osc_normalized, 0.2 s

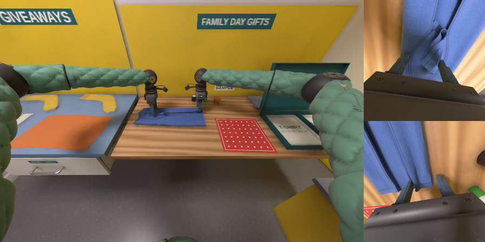R 839 -117 31, -8 0 -100, 100 0 -8, 58. L 801 180 36, -8 0 -100, -100 0 8, 75. Base. Head 0 40. Camera 150 0 501, 76 0 -65, 0 -100 0

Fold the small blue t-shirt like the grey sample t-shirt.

[-0.015, -0.005, -0.007, 0.002, 0.091, 0.000, -0.06, -0.018, 0.003, -0.005, -0.003, 0.077, -0.002, -0.36, 0.000, 0.000, 0.000, 0.000, 0.000]
